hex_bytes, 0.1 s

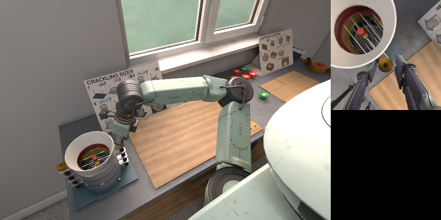R -174 540 395, -29 95 5, 17 0 99, 40. Base. Camera 736, 0 69 73, 100 0 0

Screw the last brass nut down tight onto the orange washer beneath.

8018017CA800800800AA5800800800
